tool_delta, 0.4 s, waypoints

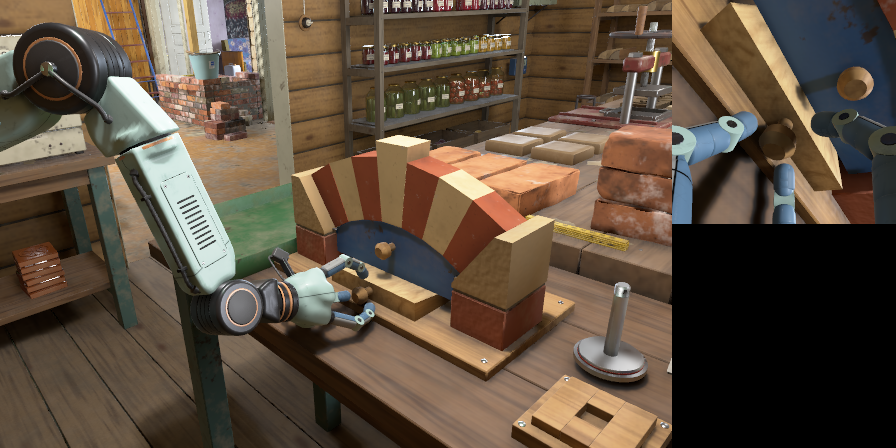R 17 429 755, 71 30 64, 69 -48 -54, 48, tips 0 -32 146, 28 16 146, -28 16 146. Base. Camera 454, -2 37 93, 100 4 0

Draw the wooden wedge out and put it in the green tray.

R502501506500500500501t500500500i500500500m500500500 B500500500
